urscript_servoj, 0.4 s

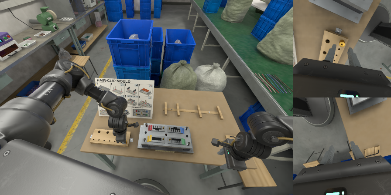R joints 88 42 -120 129 -66 -20 78, 363 -278 185, 0 0 -100, 100 9 0, 52. L joints 77 31 -125 117 -56 -28 -80, 355 236 94, 0 0 -100, -94 -33 0, 38. Torso joints 908. Base. Camera 124 24 801, 63 19 -75, 29 -96 0
servoj([1.5289, 0.7329, -2.0859, 2.2515, -1.1517, -0.3560, 1.3630]) # right
rq_move(135) # right
servoj([1.3454, 0.5482, -2.1848, 2.0451, -0.9737, -0.4844, -1.3959]) # left
rq_move(168) # left
set_torso([0.908])
set_base([0.000, 0.000, 0.0000])

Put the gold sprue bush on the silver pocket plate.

servoj([1.5289, 0.7304, -2.0861, 2.2525, -1.1529, -0.3568, 1.3667]) # right
servoj([1.3116, 0.5476, -2.2007, 1.9993, -0.9297, -0.4986, -1.4460]) # left
